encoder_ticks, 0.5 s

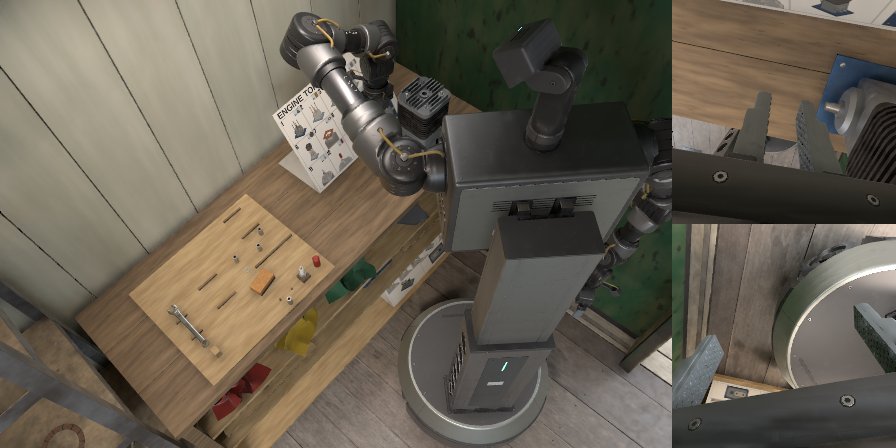R joints 17 28 -123 57 0 -25 -136, 106 -322 537, 0 0 -100, -97 26 0, 110. L joints 107 35 -128 108 -67 8 20, 480 316 1057, -9 10 -99, 66 -74 -13, 23. Torso joints 891. Base. Camera -638 330 2332, 52 7 -85, -2 -100 -9
2241,2362,648,2696,2045,1763,501,110,3270,2444,593,3274,1290,2144,2281,23,891,0,0,2048

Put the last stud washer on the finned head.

2240,2361,648,2691,2045,1768,501,110,3185,2579,615,3319,1284,2025,2204,23,891,0,0,2048
